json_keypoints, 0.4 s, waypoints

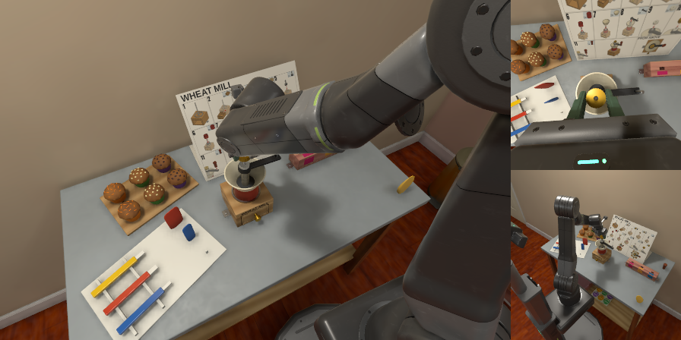R 551 144 254, 37 4 -93, 10 -99 0, 35. Base. Camera 116 281 764, 58 -22 -79, -38 -93 -1
{"arm": {"points": [506.1, 139.2, 364.9, 548.0, 171.4, 253.6, 553.6, 116.5, 253.6]}, "base": [0.0, 0.0, 0.000]}

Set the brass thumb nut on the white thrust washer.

{"arm": {"points": [505.9, 140.0, 361.5, 548.1, 170.3, 250.3, 553.3, 119.4, 250.2]}}
